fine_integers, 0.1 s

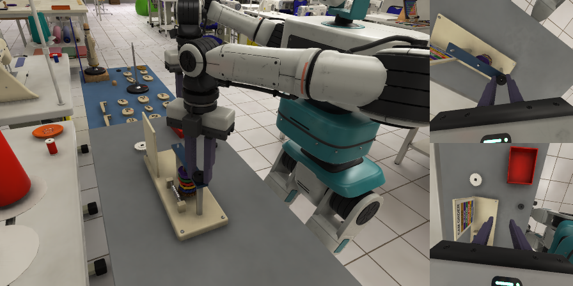R 403 -185 188, 0 1 -100, -100 1 0, 47. L 484 73 148, 0 1 -100, -64 77 1, 28. Base. Camera 673 502 532, -39 -75 -54, -90 44 4
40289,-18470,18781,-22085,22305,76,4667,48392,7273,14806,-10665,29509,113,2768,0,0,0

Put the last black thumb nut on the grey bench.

40317,-18479,18796,-22082,22302,79,4667,48378,7191,14801,-17566,25924,76,0,1,1,0
